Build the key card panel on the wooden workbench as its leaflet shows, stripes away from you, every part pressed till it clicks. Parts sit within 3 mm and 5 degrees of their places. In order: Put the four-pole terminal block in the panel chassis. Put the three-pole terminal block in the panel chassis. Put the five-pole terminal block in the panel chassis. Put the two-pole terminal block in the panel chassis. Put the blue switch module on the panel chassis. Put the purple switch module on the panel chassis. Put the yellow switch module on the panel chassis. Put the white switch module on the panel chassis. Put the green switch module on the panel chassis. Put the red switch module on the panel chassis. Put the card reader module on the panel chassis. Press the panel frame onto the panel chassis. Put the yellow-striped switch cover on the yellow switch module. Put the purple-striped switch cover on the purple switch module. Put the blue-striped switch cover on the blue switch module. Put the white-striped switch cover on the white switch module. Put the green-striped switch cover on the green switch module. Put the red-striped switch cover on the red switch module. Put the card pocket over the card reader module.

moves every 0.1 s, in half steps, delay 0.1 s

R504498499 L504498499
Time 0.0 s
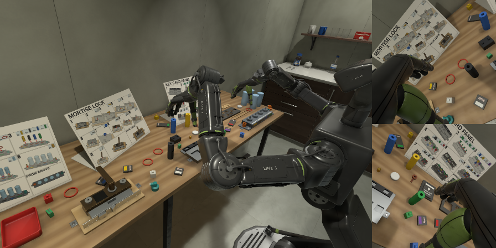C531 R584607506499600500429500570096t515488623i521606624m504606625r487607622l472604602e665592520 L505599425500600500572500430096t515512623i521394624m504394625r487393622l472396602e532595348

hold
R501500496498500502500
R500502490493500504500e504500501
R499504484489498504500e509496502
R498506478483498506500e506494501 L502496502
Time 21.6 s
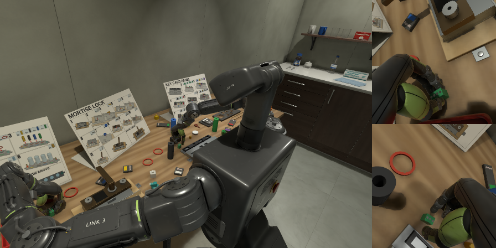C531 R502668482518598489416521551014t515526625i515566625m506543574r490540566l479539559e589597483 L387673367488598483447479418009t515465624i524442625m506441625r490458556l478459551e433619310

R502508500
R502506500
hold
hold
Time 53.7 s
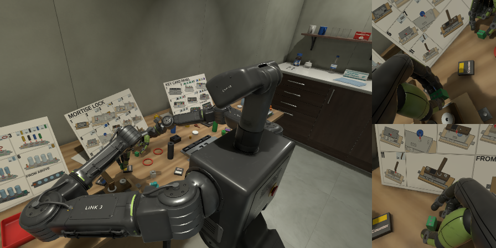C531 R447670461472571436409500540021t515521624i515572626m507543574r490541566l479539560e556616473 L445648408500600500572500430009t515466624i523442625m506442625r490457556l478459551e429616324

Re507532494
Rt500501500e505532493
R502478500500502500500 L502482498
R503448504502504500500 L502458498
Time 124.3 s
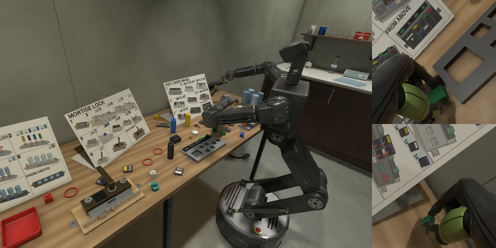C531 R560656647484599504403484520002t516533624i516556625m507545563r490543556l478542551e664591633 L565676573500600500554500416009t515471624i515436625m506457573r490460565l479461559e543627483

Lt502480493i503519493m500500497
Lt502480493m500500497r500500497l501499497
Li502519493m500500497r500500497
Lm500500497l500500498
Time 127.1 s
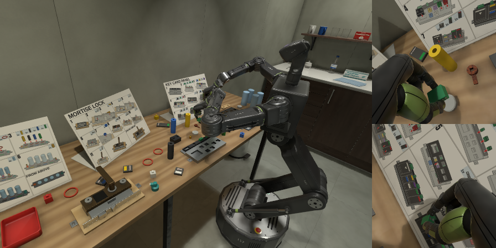C531 R548653598500600500402500520001t516535624i522557626m507545563r490543556l478542551e639583627 L531653528500600500587500451009t515470624i515437625m506455563r490457556l478458551e537613440

Rt505520492i498477489
hold
L502498500
Rt507521492i502479491
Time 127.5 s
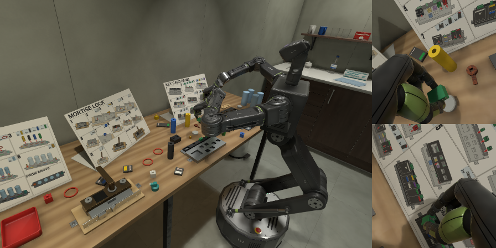C531 R548653598500600500402500520002t517534624i517557626m507545563r490543556l478542551e639583627 L531653528500600500587500451009t515470624i515437625m506455563r490457556l478458551e537613441

B500501499
B498507497
Rt501522492i504480492 B496516493
B494526489
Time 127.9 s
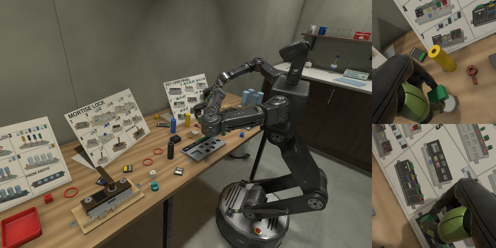C531 R549653597500600499402500521001t521534624i516557626m507545563r490543556l478542551e640583624 L531653527500600500586500450009t515470624i515437625m506455563r490457556l478458551e536613439

Rt499522492i504480491 B491535486
B489543483
Rt498520492i504478491 B488550479
B488555477
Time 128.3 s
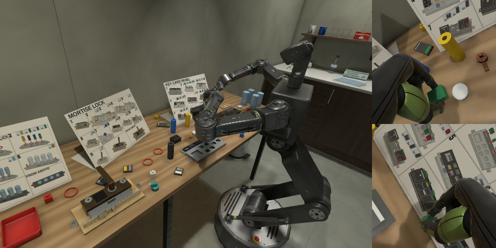C531 R549653583500600500403500526001t520534624i516557626m507545563r490543556l478542551e641583606 L527653514500600500584500445009t515470624i515437625m506455563r490457556l478458551e528613426

B487559475
B486562474
B485563473
B485563474
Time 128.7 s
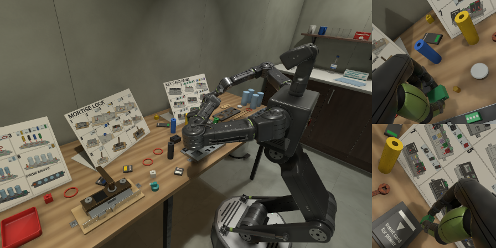C531 R547653565500600500406500534001t519534624i517557626m507545563r490543556l478542551e641583580 L520653498500600500579500439009t515470624i515437625m506455563r490457556l478458551e513613410

Rt499521492i504478490 B486561475
B487558476
B488553477
B489548480
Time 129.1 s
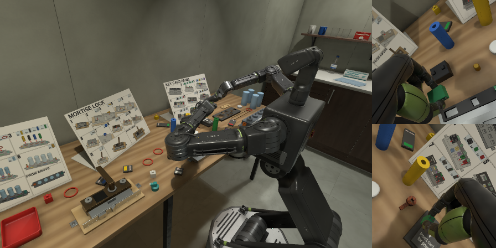C531 R544653547500600500409500540001t518534624i516557626m507545563r490543556l478542551e639583555 L512653482500600501574500433009t515470624i515437625m506455563r490457556l478458551e499613396

B490541483
B492532486
Rt499520492 B494523490
B496514494
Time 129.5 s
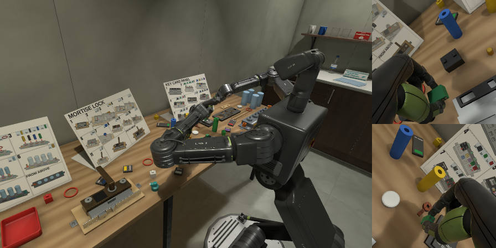C531 R542653536500600500410500544001t517534624i516557626m507545563r490543556l478542551e637583541 L507653473500600501571500430009t515470624i515437625m506455563r490457556l478458551e490613388

B498505498
hold
hold
L502498498
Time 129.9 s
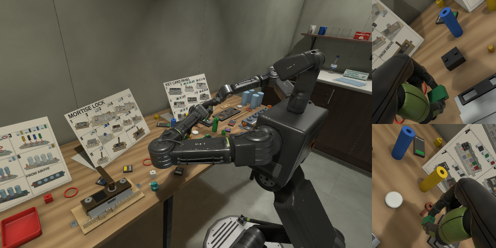C531 R542653536500600500411500545002t515534624i516557625m507545563r490543556l478542551e637583539 L507653473500600500571500430009t515470624i515437625m506455563r490457556l478458551e490613387

hold
hold
hold
hold
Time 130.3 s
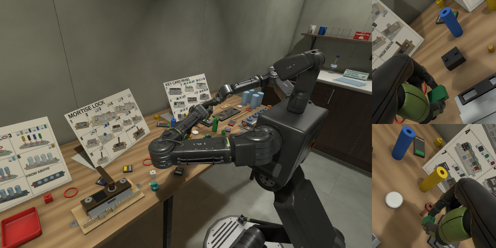C531 R542653536500600500411500545002t515534624i516557625m507545563r490543556l478542551e637583539 L507653472500600500571500430009t515470624i515437625m506455563r490457556l478458551e490613387

L501498496
L502498479
R501498494 L500498459
R493498477503504504500 L499498433
R485498454503508505500 L495498415
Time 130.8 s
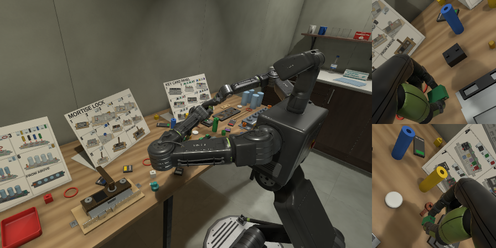C531 R541653535499600500411499545002t515534624i516557625m507545563r490543556l478542551e636583539 L507653466500600500571500430009t515470624i515437625m506455563r490457556l478458551e490612378

R475498427504514507500 L482498410
R469502408506518509500 L464498415
R465502399508518511500e414502479 L438498437
R465502399508518511500e404500468 L420498459
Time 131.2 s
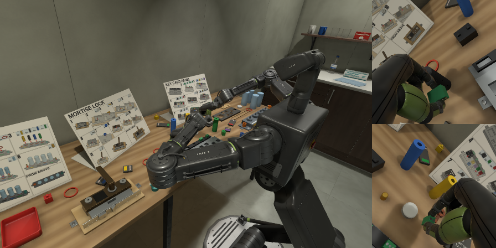C531 R535653518493600504417492554002t515534624i516557625m507545563r490543556l478542551e622584537 L501653448500600500571501430009t515470624i515437625m506455563r490457556l478458551e494608355

R463506399508520511500e396510460 L416498478
R466510401508520509500e394516450 L426498488
R470522414508516509500e403520444 L444496495
R477534429506514507500 L463496497
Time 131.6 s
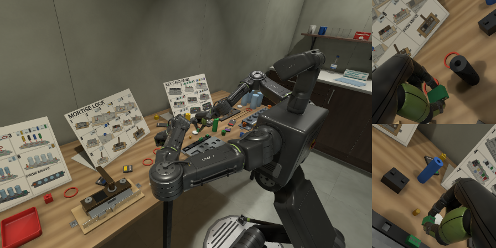C531 R526655496487598512426482565002t515534624i516557625m507545563r490543556l478542551e600587526 L483653443500600500571500430009t515470624i515437625m506455563r490457556l478458551e497606349

R490540459503508504500 L484496499
R500538488
R504522501t503522492
hold
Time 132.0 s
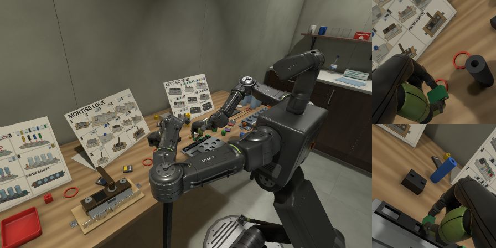C531 R524664489486598514430480568002t515534624i516557625m507545563r490543556l478542551e593593522 L479653443500600500571500430009t515470624i515437625m506455563r490457556l478458551e497606349

hold
hold
hold
hold
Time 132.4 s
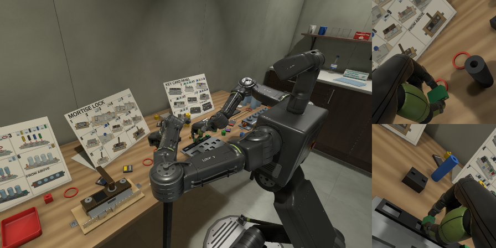C531 R524664489485598514430480568002t515534624i516557625m507545563r490543556l478542551e593593522 L479653443500600500571500430009t515470624i515437625m506455563r490457556l478458551e497606349

R502500502
R503500504 L504496501
hold
hold
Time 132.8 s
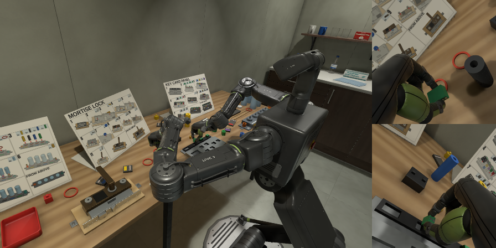C531 R524664490485598514430480568002t515534624i516557625m507545563r490543556l478542551e593593522 L479653443500600500571500430009t515470624i515437625m506455563r490457556l478458551e497606349

hold
R502500500500502498500
R500504500494504493500
R498506500492504489500
R498506500492504489500
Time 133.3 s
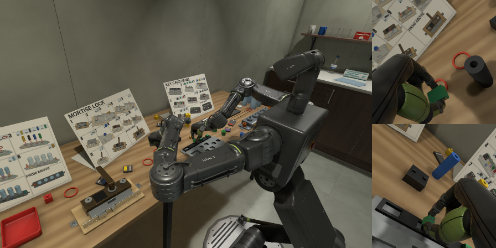C531 R523665489490599511430485570002t515534624i516557625m507545563r490543556l478542551e593594522 L479653443500600500571500430009t515470624i515437625m506455563r490457556l478458551e497606349

R500506500494504491500 Lt503480494i503519494
R502506500e493498493
R502508500
R502508500
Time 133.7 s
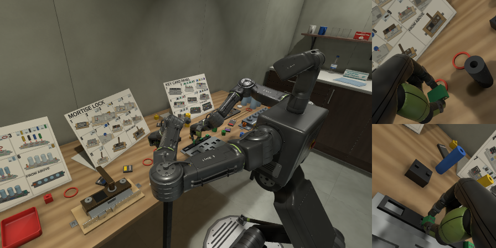C531 R523667489495599509431490572002t515534624i516557625m507545563r490543556l478542551e592594521 L479653443500600500571500430009t516469624i515436625m507455563r490457556l478458551e497606349

R504510499
R502508500
R502508502
R502508502
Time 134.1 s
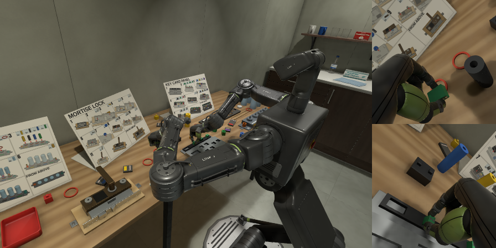C531 R523670489495599509431490572002t515534624i516557625m507545563r490543556l478542551e592596521 L479653443500600500571500430009t516469624i515436625m507455563r490457556l478458551e497606349

R502510500
R504512499
R504516501
R505520503
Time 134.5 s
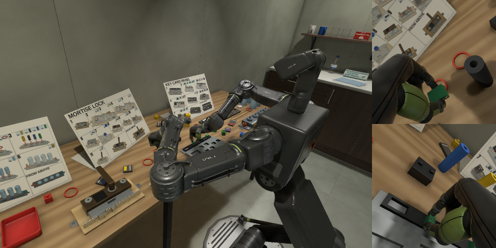C531 R523670489494599509431489572002t515534624i516556625m507545563r490543556l478542551e592597521 L480653443500600500571500430009t516469624i515436625m507455563r490457556l478458551e497606349

R505524503
R505526503
R500500502500500500500
R503500504500500498500
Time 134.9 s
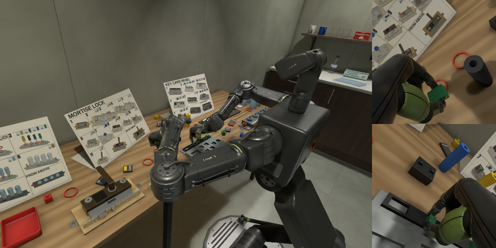C531 R523670489494599509431489572002t515534624i516557625m507545563r490543556l478542551e592597521 L480653443500600500571500430009t516469624i515436625m507455563r490457556l478458551e497606349

hold
R502502502
hold
Lt501481493i503520492
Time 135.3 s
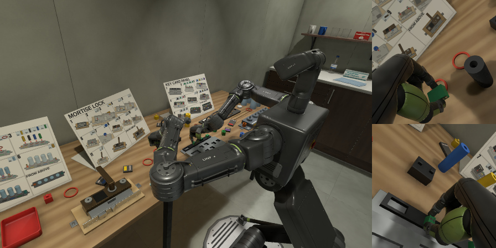C531 R523670489494599509431490572002t515534624i516556625m507545563r490543556l478542551e592597521 L480653443500600500571500430009t516469624i515436625m507455563r490457556l478458551e497606349

hold
R504500501
R504496501
hold
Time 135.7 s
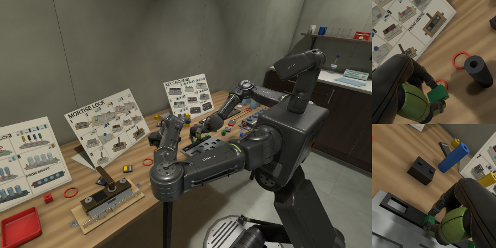C531 R523670489494599509431490572002t515534624i516556625m507545563r490543556l478542551e592597521 L479653443500600500571500430009t516470624i515437625m507455563r490457556l478458551e497606349

hold
R502496500500500500500
hold
Rt501514496i502487495
Rt500502499i500498499
Rt500498500i500502500
Rt500497500i499504500
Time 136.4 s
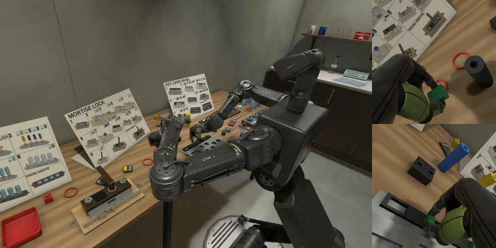C531 R523670489495599509431490572004t515532624i516558625m507545563r490543556l478542551e592597521 L479653443500600500571500430009t516470624i515437625m507455563r490457556l478458551e497606349

R504498501t500496500i499506500m500500502r500499502l500499501
Rt500496500i499506500m500498504r500497503l500500503
Rt500499500m500499507r500500505l500499504
R502498500t500501500i500501500m500500504r500499504l501498506
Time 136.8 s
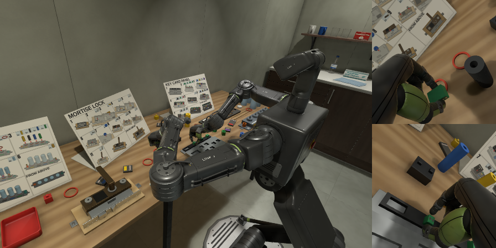C531 R523670489495599509431490572011t515528624i515564625m507543567r490541559l478541554e592597521 L479653443500600500571500430009t516470624i515437625m507455563r490457556l478458551e497606349

R502492500m500500503 L506502499
R502476500m500500502r500501503l501500502 L513516493
R509462502500496500500t500491500i500509500r500501503l500500502 L522532487
R522456508500486500500t500489500i500511500m500500502 L529546482
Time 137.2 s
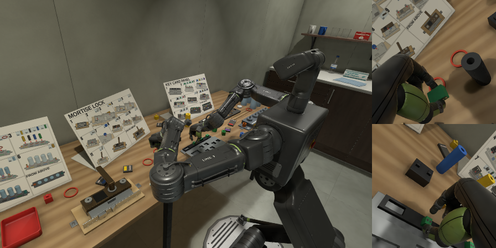C531 R524666490495599509430490571012t515527624i515566626m507543571r490541563l478540558e593594522 L482657441500600500571500430009t516470624i515437625m507455563r490457556l478458551e498606347

R540462516498472498500m500500502r500500502e557460541 L533554481
R563476528498454498500m499500503r500499501l501499501 L533556483
R580488533498444498500r500499501 L524550487
R586494534495440497500r500499501 L515538493
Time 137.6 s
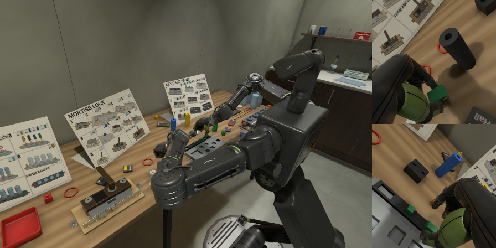C531 R536660495493600506411491546026t515518624i515576626m506543574r490541565l479539560e612588533 L488669438500600500571500430009t516470624i515437625m507455563r490457556l478458551e500609345

R584494534497440496500e635478542 L505524497
R582496534497440496500e629472525 L502510500
R580496531497440496500e618468511
R573496528498446498500e595460497 L502498500
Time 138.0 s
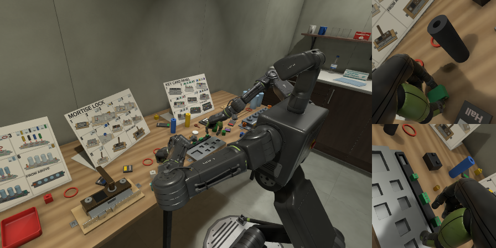C531 R554660502495600502400495501026t515518624i515576626m506543574r490540566l479539560e641582540 L488673437500600500571500430009t516470624i515437625m507455563r490457556l478458551e500610345

R566496525498452498500e567446486
R553496522498460498500e537440480
R541496520500470498500e521452483
R533498520502476498500e525484493
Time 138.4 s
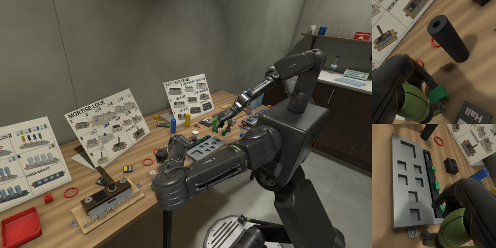C531 R566659507495600499404495471026t515518624i515576626m506543574r490540566l479539560e652572536 L488673437500600500571500430009t516470624i515437625m507455563r490457556l478458551e500610345

R532498516502476498500
R538500515500474498500
R553500520500462498500e575580505 Lt500480493i503519493
R569498527502450498500e579586498
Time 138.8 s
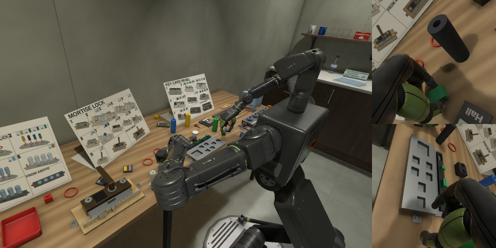C531 R575659511497600499413497450026t515518624i515576626m506543574r490540566l479539560e665582537 L488673437500600500571500430009t515470624i515437625m507455563r490457556l478458551e500610345

R578496531502444498500e565568491
R580496533502440498500
R578498531502440498500
R569498527504446497500
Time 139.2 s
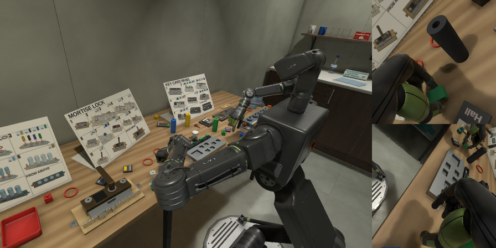C531 R592659518498600499442498419026t515518624i515576626m506543574r490540566l479539560e676592535 L488673437500600500571500430009t514469624i515436625m507455563r490457556l478458551e500610345

R555498521504458497500
R540498516502470498500
R522498510502482498500
R509500504
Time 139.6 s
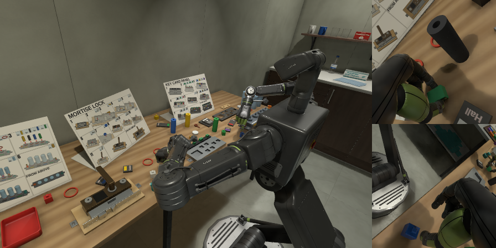C531 R601659521499600500463499407026t515518624i515576626m506543574r490540566l479539560e679593534 L488673437500600500571500430009t514469624i515436625m507455563r490457556l478458551e500610345

hold
hold
R500498498
hold
Lt503481493
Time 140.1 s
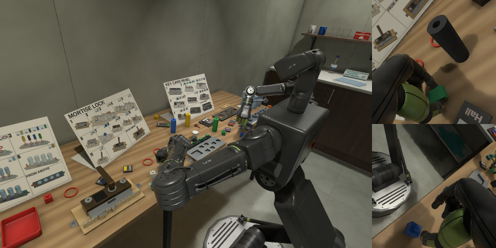C531 R602659522500600500463500407026t515518624i515576626m506543574r490540566l479539560e679593534 L488673437500600500571500430009t514469624i515436625m507455563r490457556l478458551e500610345

R500498498 L500500498
hold
R500498498 L500498498
hold
hold
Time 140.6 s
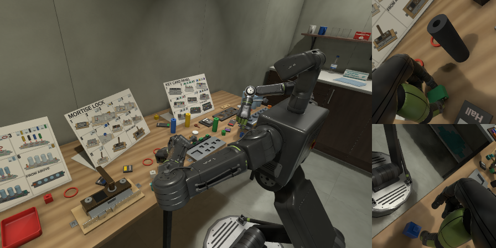C531 R601659521500600500463500407026t515518624i515576626m506543574r490540566l479539560e678593534 L488673437500600500571500430009t515470623i515436625m507455563r490457556l478458551e500610345

hold
L500502500
L500506500
L502506500500500498500
L502504498
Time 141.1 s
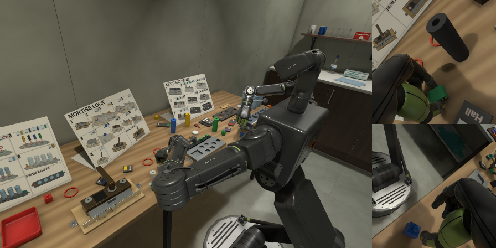C531 R601659521500600500463500407026t515518624i515576626m506543574r490540566l479539560e678593534 L488674437500600500571500430009t515470623i515436625m507455563r490457556l478458551e500610345

L500504498
L500506498
L502504500
L502504500
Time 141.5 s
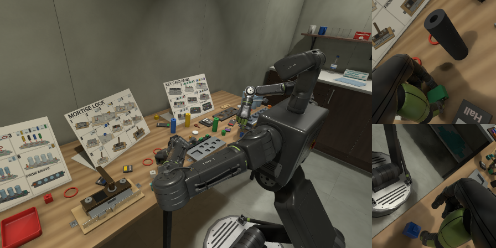C531 R601659521500600500463500407026t515518624i515576626m506543574r490540566l479539560e678593534 L488675437501600500571500430009t515470623i515436625m507455563r490457556l478458551e500611345

L500506500
L502498500
hold
L500498498
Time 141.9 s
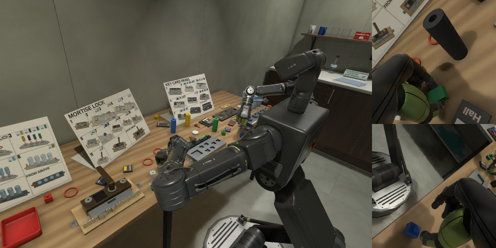C531 R601659521500600500463500407026t515518624i515576626m506543574r490540566l479539560e678593534 L488676437500600500571500430009t515470624i515437625m507455563r490457556l478458551e500611345

hold
hold
hold
Lt502484495i502514496
Lt501495499i501505499
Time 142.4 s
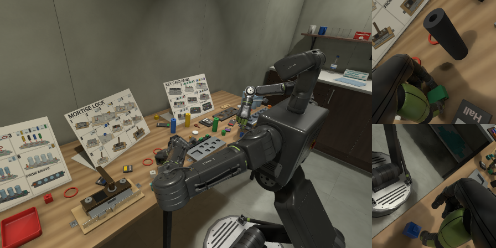C531 R601659521500600500463500407026t515518624i515576626m506543574r490540566l479539560e678593534 L488676437501600500571500430009t515470624i515437625m507455563r490457556l478458551e500611345

Lt500501500i500499500
Lt500503500i500497500
Lt500505500i500495500
Lt500510500i500490500m500501505r500502504l500500503
